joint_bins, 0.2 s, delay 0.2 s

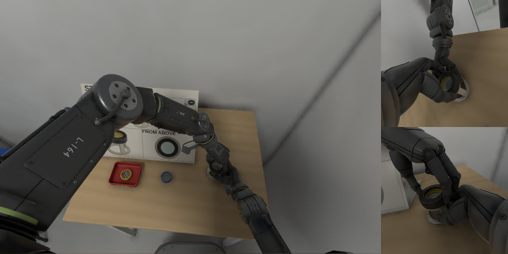R joints -21 10 -15 99 0 -16 68, 410 -109 13, 39 66 -64, 86 -51 0, 9, tips 13 24 104, 13 55 105, 5 36 63, -8 34 55, -17 33 49. L joints 82 -7 -141 62 -10 36 74, 418 -98 61, 0 -1 -100, 54 84 -1, 50, tips 13 -9 105, 20 -71 105, 5 -72 105, -9 -36 47, -19 -35 43. Torso joints 849. Base. Head 0 54. Camera 126 -1 710, 59 0 -81, 0 -100 0

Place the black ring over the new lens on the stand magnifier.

128 128 128 128 128 128 128 29 128 128 128 128 128 128 128 128 128 128 128 128 128 128 129 119 126 143 113 106 148 121 116 128 137 130 128 123 128 128 123 129 128 128 128 128 128 128 128 128 128 128 128 128
